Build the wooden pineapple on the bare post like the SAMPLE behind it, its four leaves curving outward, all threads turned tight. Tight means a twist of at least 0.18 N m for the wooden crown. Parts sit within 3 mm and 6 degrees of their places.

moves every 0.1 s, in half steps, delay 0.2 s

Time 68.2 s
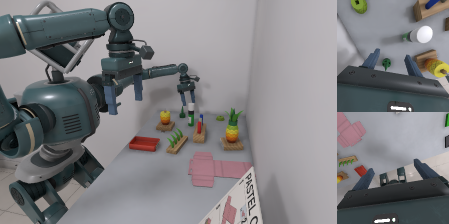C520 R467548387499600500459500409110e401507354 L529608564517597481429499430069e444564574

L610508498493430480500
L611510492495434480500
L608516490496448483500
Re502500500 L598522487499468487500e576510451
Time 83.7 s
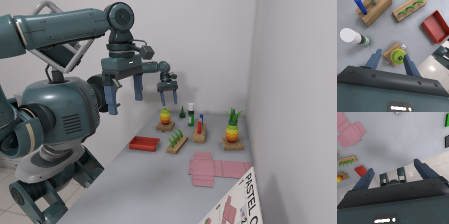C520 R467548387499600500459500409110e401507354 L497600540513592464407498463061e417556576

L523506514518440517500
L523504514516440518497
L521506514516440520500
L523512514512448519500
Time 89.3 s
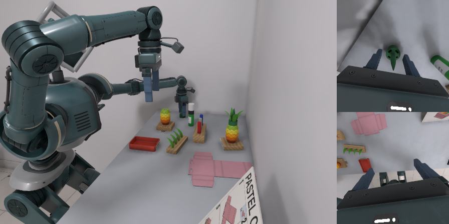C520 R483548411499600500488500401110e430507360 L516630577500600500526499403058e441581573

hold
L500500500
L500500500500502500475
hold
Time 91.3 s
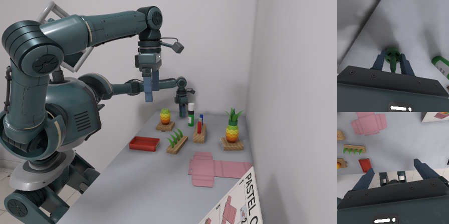C520 R483548411499600500488500401110e430507360 L516630577500600500526499403039e441581573

L478436468498442499500
L473448463497432501500
L473456460497430501500
L472464457497430501500
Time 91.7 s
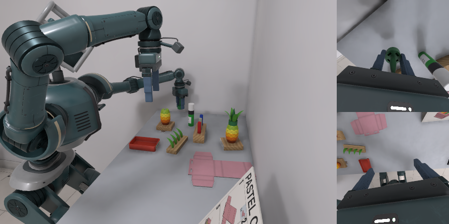C520 R483548411499600500488500401110e430507360 L512615571501600500554500416039e439578574

L470468456497430501500
L470472454497428501500e483488508
L468474452498428499500e486486508
L468474452498430499500e490488505
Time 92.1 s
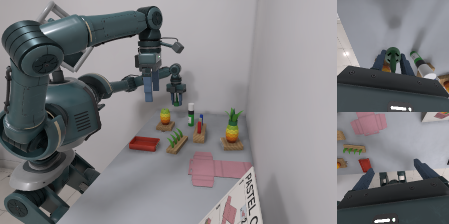C520 R483548411499600500488500401110e430507360 L506608562500600500589499454039e436576576

L466476451497430501500
L466478449497430501500
L465480446497432501500
L460482438497448501500
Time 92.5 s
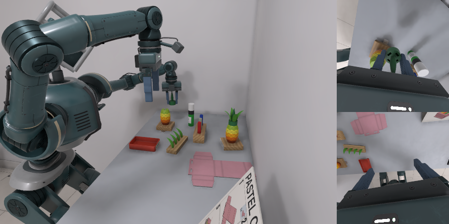C520 R483548411499600500488500401110e430507360 L499602552501600500600499503039e433574577

L457488439500468500500
L468498452500484500500
L483508473
L495510490
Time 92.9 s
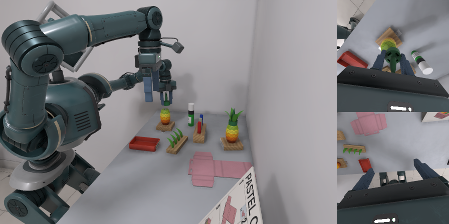C520 R483548411499600500488500401110e430507360 L490599540501600501593499535039e432573578

hold
hold
hold
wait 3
L498504503499500502500
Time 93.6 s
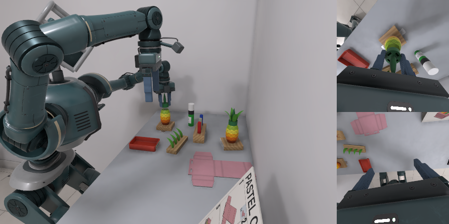C520 R483548411499600500488500401110e430507360 L489600538501600500593499536039e432573578

L499510506
L499516506501500503500
L498518503
L499516502
L500512500500508500500
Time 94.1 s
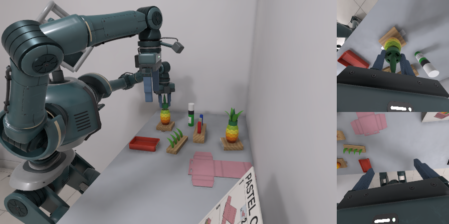C520 R483548411499600500488500401110e430507360 L489602539499600500593501536039e431573578

L500512500501544503500
L500512500501584503500
L497512501501604503500
L496510502502608501500
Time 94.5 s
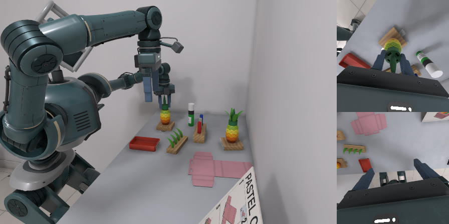C520 R483548411499600500488500401110e430507360 L489603539499600500597501525039e430573578

L496506502502610501500
L496506502502608501500
L496508502502608501500
L495508504502608501500
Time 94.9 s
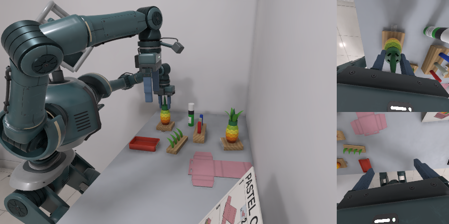C520 R483549411499600500488500401110e430507360 L489604539499600500587501450038e430573578

L495508504501608503500
L495508504502608504500
L497508505503608502500
L497508505503610502500
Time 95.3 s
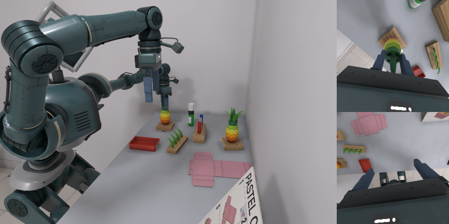C520 R483549411499600500488500401110e430507360 L489604539500600500526500403038e429573579

L496508507503608502500
L496508507503608502500
L497508505503608502500e496496502
L499508506503608502500e499492502
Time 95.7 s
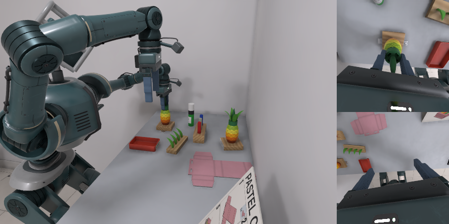C520 R483549411499600500488500401110e430507360 L489604539500600499451499413038e429573579

L499506506503608502500e496496502
L499508506503608502500
L499508506503610499500
L499508506503608499500
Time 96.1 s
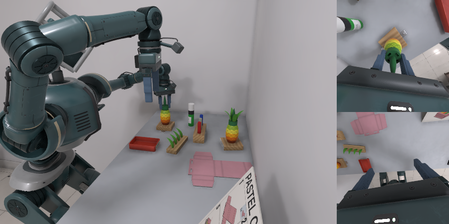C520 R483549411499600500488500401110e430507360 L489604539499600499404499473038e429572579

L499508506503608499500
L500508504502608501500
L500508504502608501500
L500508504503608499500
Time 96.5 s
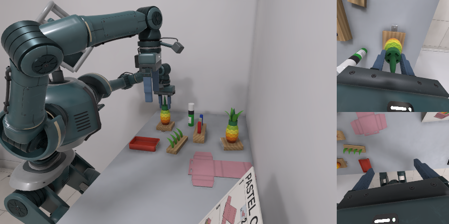C520 R483548411499600500488500401110e430507360 L489604539499600499413500549038e429573579

L500508504503610499500
L500508504503610499500
L498508503502608501500
L498506503502600501500
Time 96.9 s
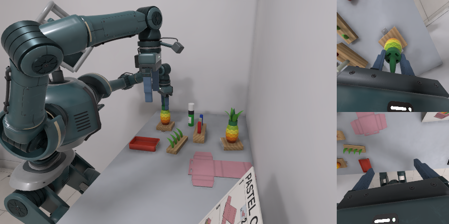C520 R483548411499600500488500401110e430507360 L489604539499600499474500596038e430573579

L498500503502564501500
L500492504
L500492504503504499500
hold
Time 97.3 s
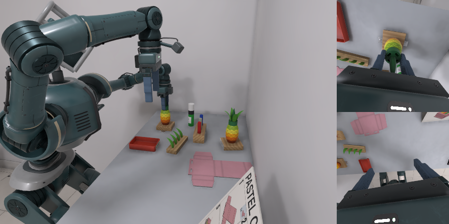C520 R483549411499600500488500401110e430507360 L489604539499600499538501592038e430573578

hold
hold
hold
L500492504503500499512
hold
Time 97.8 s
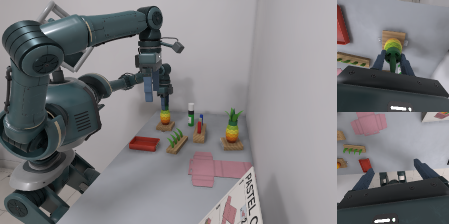C520 R483548411499600500488500401110e430507360 L489604539499600499540501592038e430574578

L499494502
hold
L500500500500476500500
L500502500500432500500
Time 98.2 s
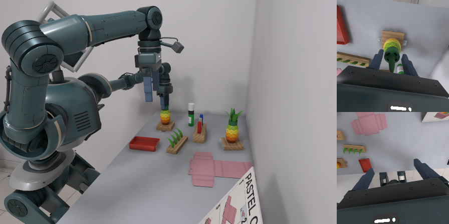C520 R483548411499600500488500401110e430507360 L489603539499600500540500592050e430573578

L500502500500400500500
L500502500500388500500
L500502500500388500500
L498502499500388500500
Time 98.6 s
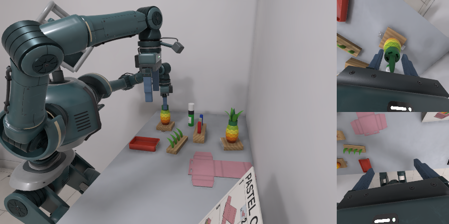C520 R483548411499600500488500401110e430507360 L489603539499600500489499599050e431574578

L498500499500386500500
L500500500498388499500
L500500500498388499500
L500500500500388500500e499492502
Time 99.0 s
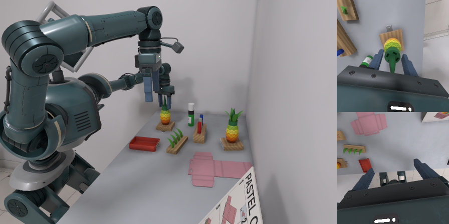C520 R483548411499600500488500401110e430507360 L489603539498600500419498559050e431574578

L500500500500386500500
L500500500500388500500
L500502500500388500500
L500502500500388500500
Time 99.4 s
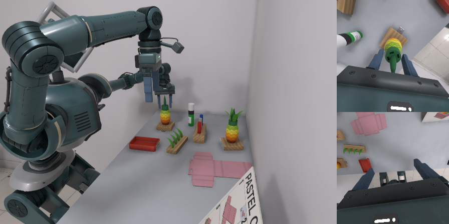C520 R483548411499600500488500401110e430507360 L489604539499600500402499481050e430573579

L500502500500388500500
L500500500500386500500
L500500500500388500500
L500502500500388500500
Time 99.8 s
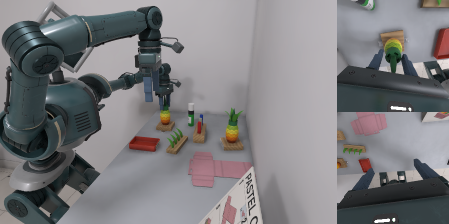C520 R483548411499600500488500401110e430507360 L489604539499600500447500415050e430573578

L498502499500388500500
L498502499500386500500
L500500500500388500500
L500500500498388499500
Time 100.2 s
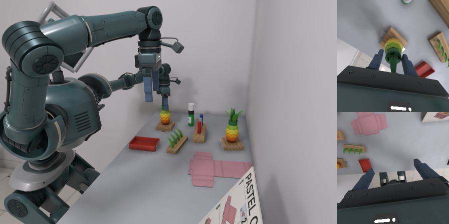C520 R483548411499600500488500401110e430507360 L489604539498600500526501403050e430573578

L500502500499386497500
L500502500500388500500
L500500500500388500500
L500500500500388500500
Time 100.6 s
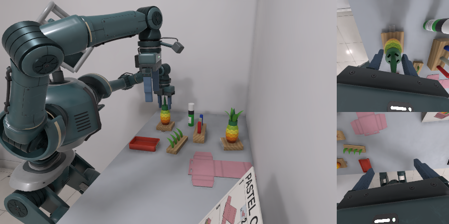C520 R483548411499600500488500401110e430507360 L489604539499600500589501454050e430573579

L500500500500388500500e496494502
L500502500500388500500
L500500500500412500484
L500500500500456500500
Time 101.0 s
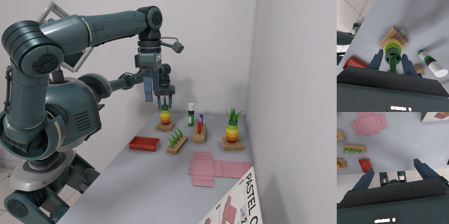C520 R483548411499600500488500401110e430507360 L489604539498600500594502533050e430573578

hold
hold
L500500500500524500500
L500500500500568500493
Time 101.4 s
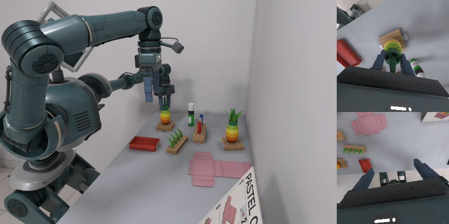C520 R483548411499600500488500401110e430507360 L489604539498600500580501559039e430573578

L500500500500600500500
L498500499500610500504
L498500499500612500500
L498500499500612500500
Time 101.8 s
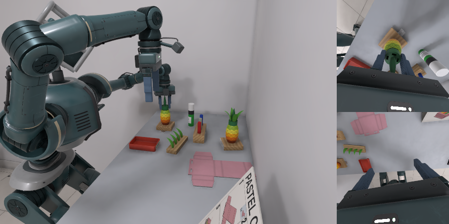C520 R483548411499600500488500401110e430507360 L489605539498600500599502511039e430573578

L498500499500612500500
L498500499500612500500
L497500498500612500500
L496500500500612500500
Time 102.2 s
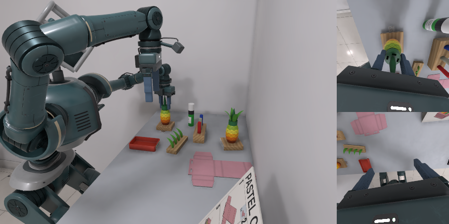C520 R483549411499600500488500401110e430507360 L489605539499600500576501435039e430573578

L496500500501612503500
L496500500501612503500
L496500500501614503500
L495500501502612501500
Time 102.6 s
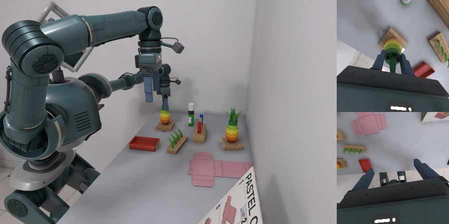C520 R483549411499600500488500401110e430507360 L489605539499600500505500400039e430573578

L496500502502612501500
L496500502502610501500
L496502502502612501500e500496500
L496502502503614502500
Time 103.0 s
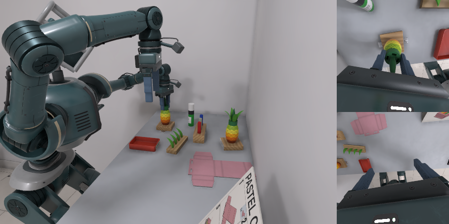C520 R483549411499600500488500401110e430507360 L489605538499600499430499428039e430574578

L498502503502614501500
L498502503502612501500
L498502503502610501500
L498502503503610499500
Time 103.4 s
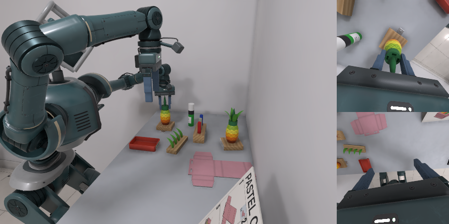C520 R483548411499600500488500401110e430507360 L489605538499600499400499503039e430573578

L500502504503614499500
L500502504502612501500
L500502504502612501500
L501502503502612501500
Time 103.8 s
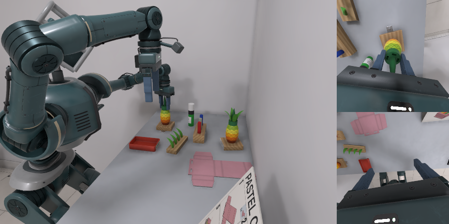C520 R483548411499600500488500401110e430507360 L489605538499600500434499575039e430574578

L501502503502612501500
L501502503502610501500
L501502503502586501500e499494502
L502502501500546500500
